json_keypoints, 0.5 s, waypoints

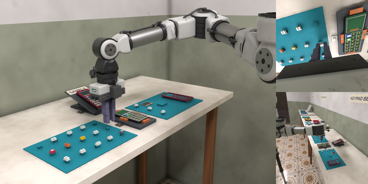R 697 139 42, 0 0 -100, 1 -100 0, 12. Base. Camera 75 740 386, 61 -74 -29, -77 -64 -1
{"arm": {"points": [697.7, 138.7, 162.0, 697.1, 154.8, 42.0, 697.4, 122.5, 42.0]}, "base": [0.0, 0.0, 0.000]}

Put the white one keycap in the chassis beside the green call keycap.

{"arm": {"points": [684.6, 61.8, 178.0, 684.2, 76.8, 58.0, 684.1, 46.5, 58.0]}}
